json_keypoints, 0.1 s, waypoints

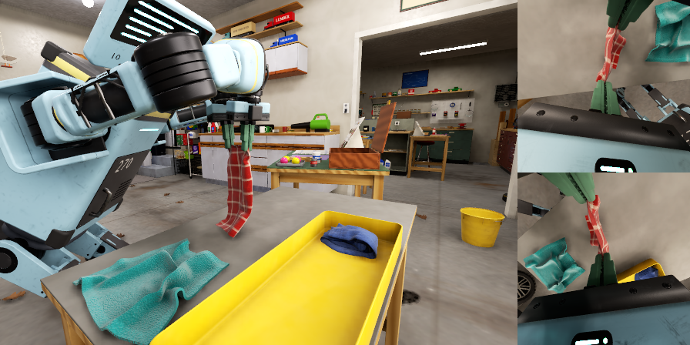R 479 -122 250, -7 11 -99, 88 48 -1, 2. L 429 -36 251, 6 -10 -99, -88 -47 -1, 2. Base. Camera 449 -815 302, 9 98 -18, 100 -9 -2
{"right": {"points": [487.9, -135.4, 368.9, 469.4, -127.6, 250.1, 488.9, -117.0, 249.9]}, "left": {"points": [421.5, -23.7, 370.1, 419.6, -41.2, 250.9, 439.0, -30.8, 251.0]}, "base": [0.0, 0.0, 0.000]}

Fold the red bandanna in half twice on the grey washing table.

{"right": {"points": [504.9, -126.7, 359.4, 491.1, -116.3, 240.1, 509.8, -105.6, 240.8]}, "left": {"points": [438.1, -14.4, 359.9, 441.6, -29.6, 240.5, 458.9, -19.7, 241.4]}, "base": [-0.1, -0.2, 0.000]}
